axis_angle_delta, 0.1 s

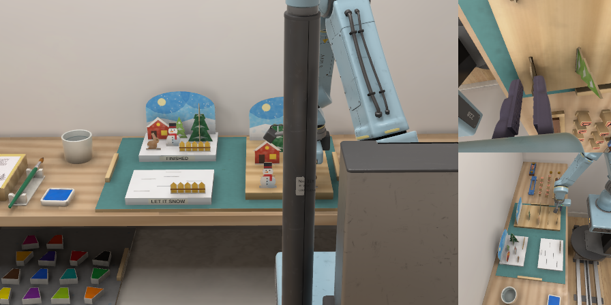R 432 130 67, 0 -1 -100, 100 2 0, 15. Camera -1137 251 846, 91 4 -42, 3 -100 -2

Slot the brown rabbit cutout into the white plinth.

position: -0.2 0.0 -1.2; rotation: 0.44 -0.33 -0.84 0.1
